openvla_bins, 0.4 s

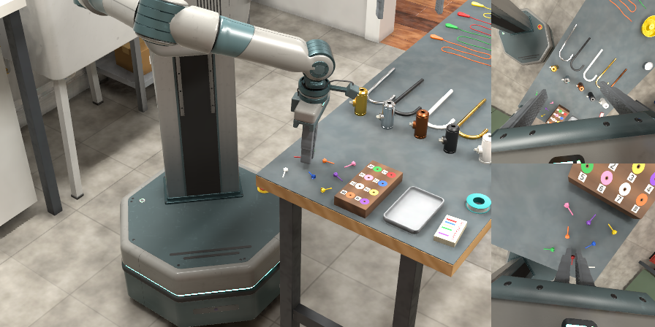R 144 -19 1901, -3 78 63, -35 58 -74, 11. L 376 -353 1878, 3 79 61, 99 -9 8, 128. Camera 1171, -3 -79 -61

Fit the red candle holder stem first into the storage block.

128 122 124 128 128 128 17 128 128 128 128 128 128 255
